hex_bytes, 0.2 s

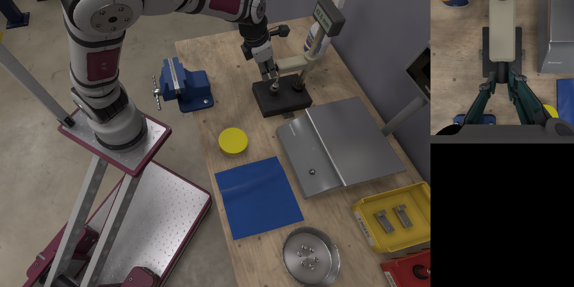R 156 595 566, 35 93 9, 25 0 -97, 20. Camera 1661, -1 89 46, 100 1 0

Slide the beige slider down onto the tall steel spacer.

7E07FF855800800800ECC
